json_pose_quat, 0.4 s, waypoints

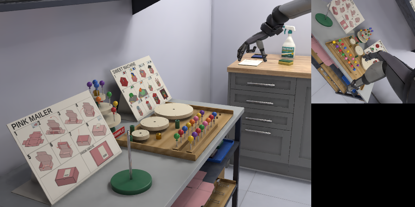R 419 -350 376, 0 0 -100, 100 0 0, 81, tips 13 -11 103, 20 89 104, 5 90 105, -9 33 55. Base. Camera 322 1099 676, 32 -89 -32, -94 -33 -3
{"arm": {"position": [0.419, -0.350, 0.376], "rotation": [0.001, 0.708, 0.707, 0.002], "gripper": 0.081, "thumb": [0.013, -0.011, 0.103], "index": [0.020, 0.089, 0.104], "middle": [0.005, 0.090, 0.105], "ring": [-0.009, 0.033, 0.055]}, "base": [0.000, 0.000, 0.000]}

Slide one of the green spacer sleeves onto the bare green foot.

{"arm": {"position": [0.424, -0.348, 0.374], "rotation": [0.000, 0.708, 0.707, 0.000], "thumb": [0.013, -0.010, 0.103], "ring": [-0.009, 0.034, 0.055]}, "base": [0.072, 0.017, -0.026]}
